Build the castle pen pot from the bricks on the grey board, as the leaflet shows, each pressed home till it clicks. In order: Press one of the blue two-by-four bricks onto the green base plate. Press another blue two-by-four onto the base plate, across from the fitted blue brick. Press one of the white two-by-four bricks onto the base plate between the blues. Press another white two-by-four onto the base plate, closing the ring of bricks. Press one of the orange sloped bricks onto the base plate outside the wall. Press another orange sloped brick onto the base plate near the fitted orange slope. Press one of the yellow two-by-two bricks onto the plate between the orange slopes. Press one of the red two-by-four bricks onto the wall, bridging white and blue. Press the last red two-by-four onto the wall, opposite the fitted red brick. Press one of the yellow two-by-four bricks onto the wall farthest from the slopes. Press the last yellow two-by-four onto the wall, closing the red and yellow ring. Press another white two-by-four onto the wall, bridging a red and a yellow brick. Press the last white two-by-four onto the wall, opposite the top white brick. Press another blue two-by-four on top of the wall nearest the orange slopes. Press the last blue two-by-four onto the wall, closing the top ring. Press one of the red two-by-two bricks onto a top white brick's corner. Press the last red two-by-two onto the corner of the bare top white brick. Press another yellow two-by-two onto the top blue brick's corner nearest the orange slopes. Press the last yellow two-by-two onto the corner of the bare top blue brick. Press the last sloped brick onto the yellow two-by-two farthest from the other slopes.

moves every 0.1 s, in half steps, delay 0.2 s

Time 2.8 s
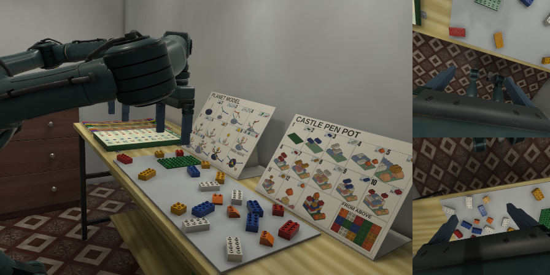C515 R482553433500600499440500580110e478509359 L430558500500600500560500420110e361513528

hold
B502502500
B507506499
B514511498
B522517497
B528522496
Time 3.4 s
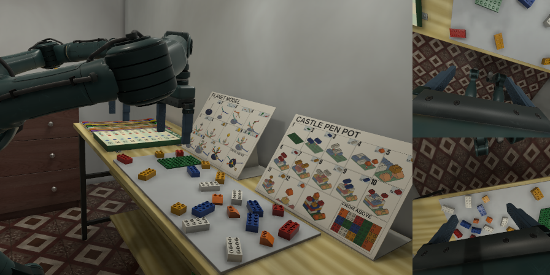C515 R483553436500600499440500580110e479509362 L431558504500600501560500420110e362513531

B534527495
B538531495
B542534494
B544535494
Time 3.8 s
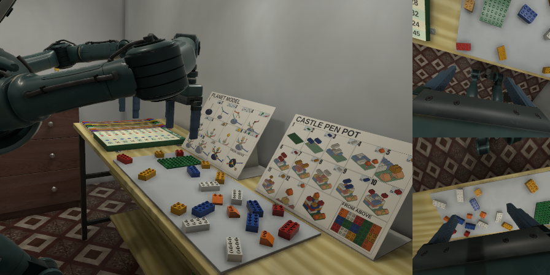C515 R488553454500600499441500581110e483509378 L438558523500600501559500419110e368513549

B546536494
B546536494
B544535494
B542533494
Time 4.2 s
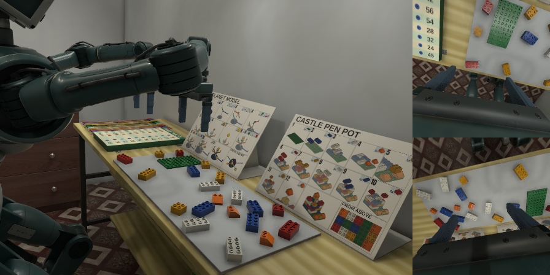C515 R495554473500600499443500582110e488509400 L446558543500600500558500418110e377513572

B537530495
B533527495
B527522496
B522517497
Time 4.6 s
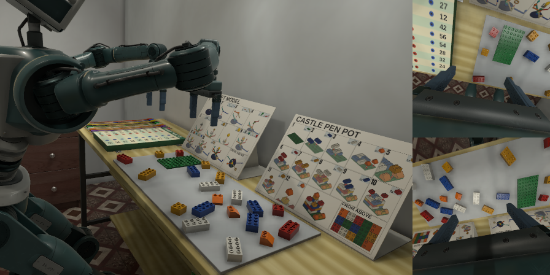C515 R501554492500600499444501583110e494509418 L453558562500600500556500417110e385513593

B515511498
B508506499
hold
hold
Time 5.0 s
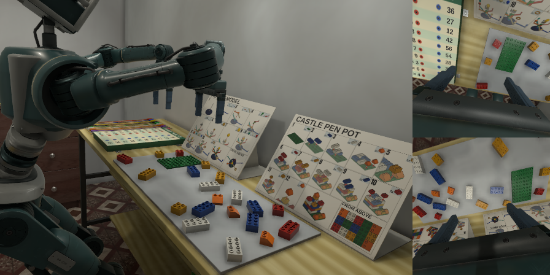C515 R504554500500600499444501583110e496509426 L457558570500600500556500417110e389513601

hold
hold
R501502498500502500460 L500502497500498500460
R509510489500512500460 L497510485500492500460
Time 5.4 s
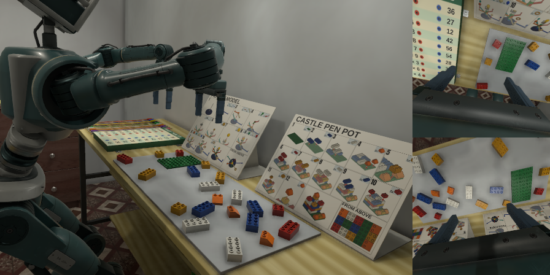C515 R504554499500600499444500583110e496509426 L457558570500600500556500417110e389513601

R518522478500526500460 L494522469500482500460
R529536464500542500460 L492536450500472500460
R538546453500556500460 L489548434500464500460
R547556445500566500468 L484558423500456500467
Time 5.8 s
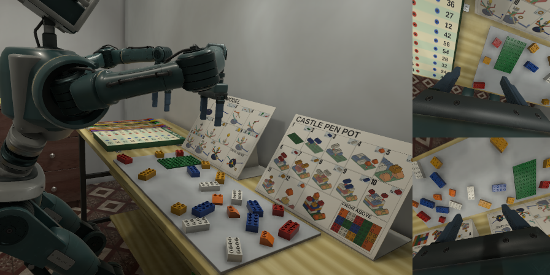C515 R508558495500600499461501592080e496511422 L456563564500600500566500425081e390514601

R548562441500572500500 L484564418500454500500
R548568441501574498500 L485570419498454499500
R549572439501572498500e489524456 L486572422498454499500e539518480
R550576440500572500500 L484564418499452502500
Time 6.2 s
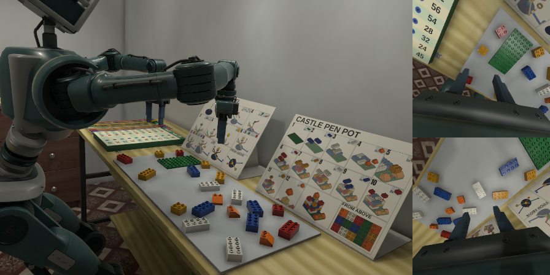C515 R517571483500600500512500599048e495518411 L452576546501600501586500450048e397518598

R550574440500574500500 L482548414499450502500
R549576439500574500500 L484532415500452500500
R549570439501572498500 L484524423500456500500
R550546438501574498500 L488524442500466500500
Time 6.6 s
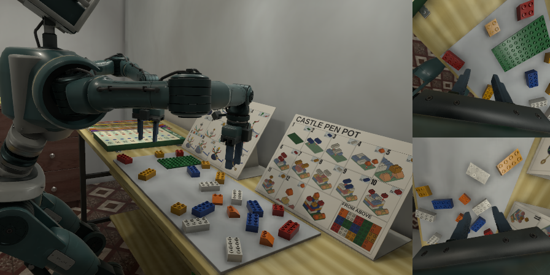C515 R529589468499600500567501574048e493524404 L448588526500600501599500487048e408521591

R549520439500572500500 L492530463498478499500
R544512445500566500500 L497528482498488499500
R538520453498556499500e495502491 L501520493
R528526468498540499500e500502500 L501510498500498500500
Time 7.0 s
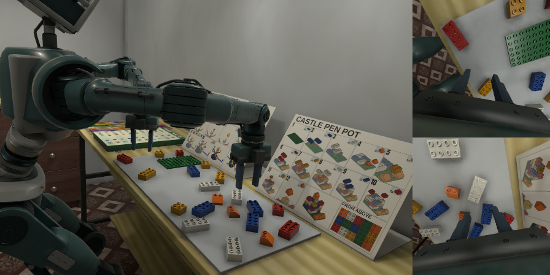C515 R538595457499600500593501536048e491527400 L446593519500600500600500501048e414524586

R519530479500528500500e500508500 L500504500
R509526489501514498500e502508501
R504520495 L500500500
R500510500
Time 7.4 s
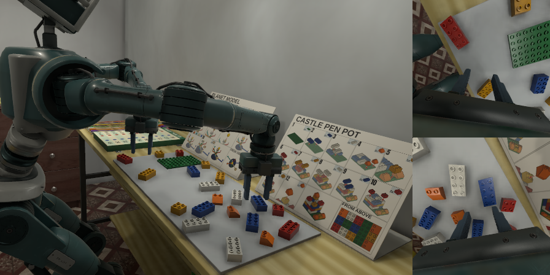C515 R543600452500600500599500514048e491528400 L447594519500600500600500502048e414525586

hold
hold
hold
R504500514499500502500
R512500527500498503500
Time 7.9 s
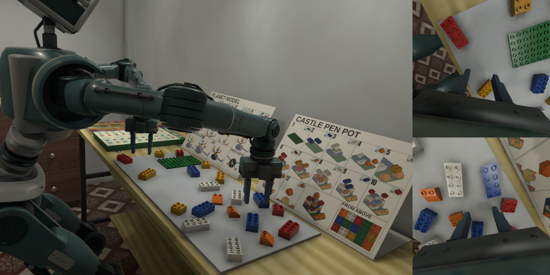C515 R543602452500600500599500514048e491529400 L447594519500600500600500502048e414525586

R519500546
R523502554500498500500
R521502550
R517500539500498500500
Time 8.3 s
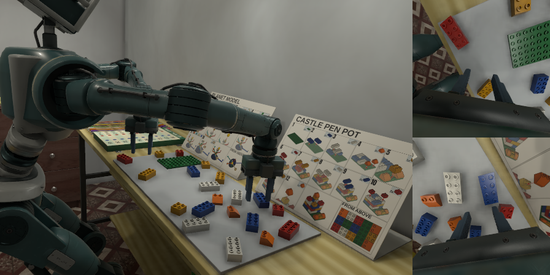C515 R546602460499600500599501516048e495529409 L447594519500600500600500502048e414525586

R512498527
R506500518
R504500508
hold
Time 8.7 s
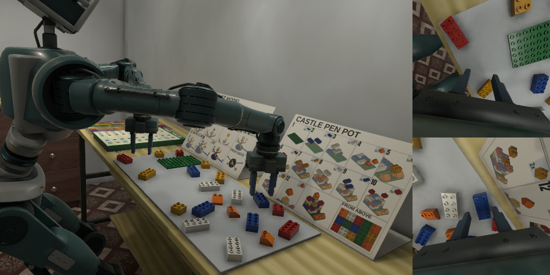C515 R549602466499600500599501516048e497529416 L447594519500600500600500502048e414525586

hold
hold
R503506500
R503514500500502500500
R502524501
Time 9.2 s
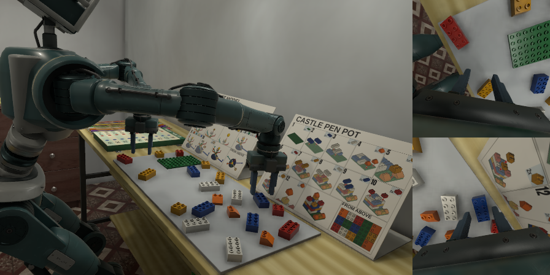C515 R549602467499600500599501516048e497530416 L447594519500600500600500502048e414525586

R500528500
R500522500
R500512500
R500504500
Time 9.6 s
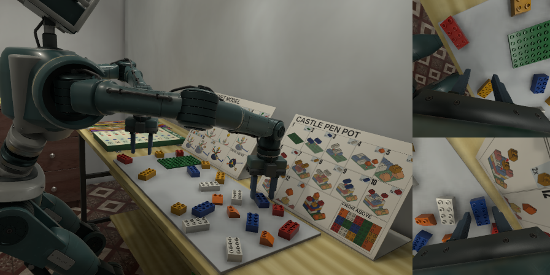C515 R550607467499600500599501516048e497532417 L447594519500600500600500502048e414525586

hold
hold
hold
R500500500500500500460
R500500500500500500460
